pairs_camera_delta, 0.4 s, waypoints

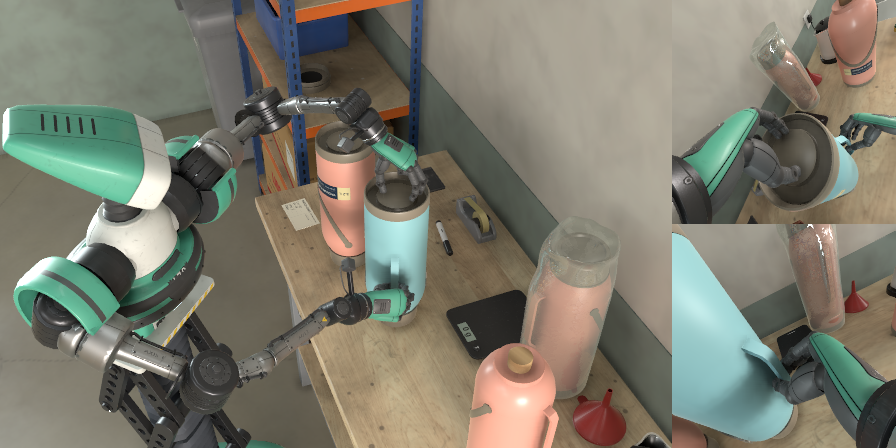R 144 148 1764, 24 -20 95, 97 12 -22, 5, tips 16 32 124, 20 49 123, 5 54 125, -13 53 121, -28 52 109. L 139 -74 1678, 5 74 67, -93 -20 30, 54, tips 16 -13 125, 23 -82 125, 6 -83 126, -10 -40 66, -21 -39 59. Camera 2393, -4 -74 -67

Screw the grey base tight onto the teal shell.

R: position x=+11 y=+1 z=+0 rotation rx=+0.4 ry=-3.1 rz=-1.8 grip=-5 thumb thumb_x=+2 thumb_y=+26 thumb_z=-10 index index_x=+0 index_y=-8 index_z=-4 middle middle_x=+0 middle_y=-9 middle_z=-4 ring ring_x=+2 ring_y=-6 ring_z=-2 little little_x=+0 little_y=+0 little_z=+0 | L: position x=+3 y=+7 z=+9 rotation rx=+0.1 ry=+0.0 rz=+0.4 grip=-3 thumb thumb_x=-4 thumb_y=-3 thumb_z=-1 middle middle_x=+1 middle_y=+1 middle_z=+0 ring ring_x=+0 ring_y=+0 ring_z=+0 little little_x=+0 little_y=+0 little_z=+0
